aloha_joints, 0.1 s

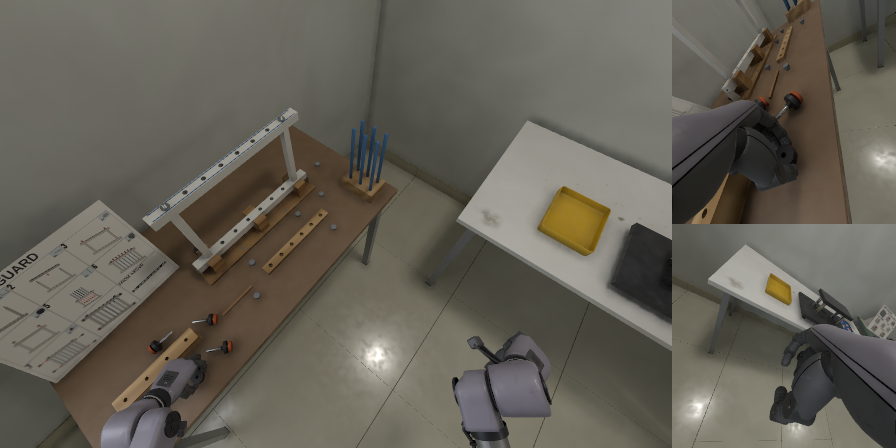R joints -29 5 131 -29 -86 66, 262 -379 205, 0 0 -100, 42 -91 0, 17, tips 15 24 109, 23 69 110, 5 44 74, -11 40 66, -27 37 60. L joints -26 21 98 33 -36 -20, 309 362 17, 0 0 -100, -96 27 0, 26, tips 15 -26 124, 22 -67 125, 5 -68 125, -11 -40 61, -27 -37 55. Torso joints 546. Base. Head -6 60. Camera 226 -7 923, 50 -6 -87, -11 -99 0
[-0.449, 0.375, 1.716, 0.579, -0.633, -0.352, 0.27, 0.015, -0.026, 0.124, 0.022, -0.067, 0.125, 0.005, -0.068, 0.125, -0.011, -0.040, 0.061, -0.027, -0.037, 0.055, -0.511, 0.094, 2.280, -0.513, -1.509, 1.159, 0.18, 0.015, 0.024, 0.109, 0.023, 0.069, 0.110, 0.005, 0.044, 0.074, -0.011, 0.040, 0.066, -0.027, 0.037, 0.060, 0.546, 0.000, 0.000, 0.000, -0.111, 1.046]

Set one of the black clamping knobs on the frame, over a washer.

[-0.449, 0.375, 1.716, 0.579, -0.633, -0.352, 0.12, 0.016, -0.042, 0.120, 0.021, -0.059, 0.123, 0.005, -0.061, 0.122, -0.011, -0.040, 0.058, -0.027, -0.038, 0.053, -0.511, 0.094, 2.280, -0.513, -1.509, 1.159, 0.18, 0.015, 0.024, 0.109, 0.023, 0.068, 0.110, 0.005, 0.044, 0.074, -0.011, 0.040, 0.066, -0.027, 0.037, 0.060, 0.546, 0.000, 0.000, 0.000, -0.111, 1.046]
